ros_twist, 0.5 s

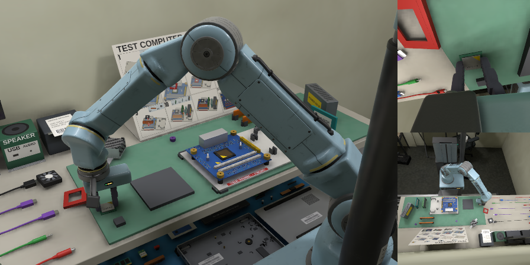R 469 381 23, 0 0 -100, -17 -99 0, 29. Base. Camera -257 564 625, 73 -46 -50, -55 -84 -2

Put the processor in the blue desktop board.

twist: {linear: {x: -0.001, y: -0.055, z: 0.032}, angular: {x: 0.00, y: 0.00, z: -0.48}}
gripper: {position: 0.021}
cmd_vel: {linear: {x: 0.000, y: 0.000}, angular: {z: 0.000}}
